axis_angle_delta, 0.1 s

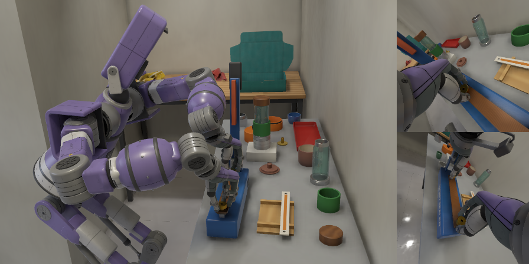R 546 -265 100, -1 0 -100, 42 91 0, 23, tips 15 28 125, 25 65 126, 5 65 126, -10 41 57. L 524 -66 99, 0 1 -100, -36 -93 -1, 23, tips 16 -28 125, 24 -66 126, 6 -65 126, -10 -41 57. Base. Camera 828 -1176 682, -32 87 -37, 95 32 -6

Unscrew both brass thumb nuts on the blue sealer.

right position: 0.0 0.0 0.0; rotation: -0.02 -0.02 -1.00 18.8; gripper: 2.7; thumb: 0.1 -0.2 0.0; index: 0.0 0.3 0.0; middle: 0.0 0.3 0.0; ring: 0.0 0.1 -0.1
left position: 0.0 0.0 0.0; rotation: -0.01 0.01 -1.00 18.9; gripper: 2.7; thumb: 0.0 0.2 0.0; index: 0.0 -0.3 0.0; middle: 0.0 -0.3 0.0; ring: 0.0 0.0 0.0
base: 0.0 0.0 0.0
